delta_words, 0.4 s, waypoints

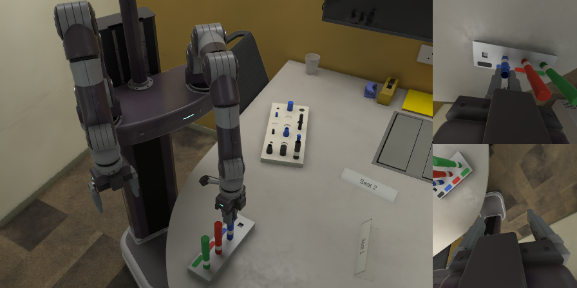R -283 866 776, 0 100 0, -84 0 -54, 94. L 27 1049 854, -1 100 1, -59 0 -81, 18. Base. Camera 1184, -1 65 76, 100 1 0

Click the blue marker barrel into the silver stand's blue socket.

R right 0 tipaway 0 L left 1 down 5 close 18 B500500500
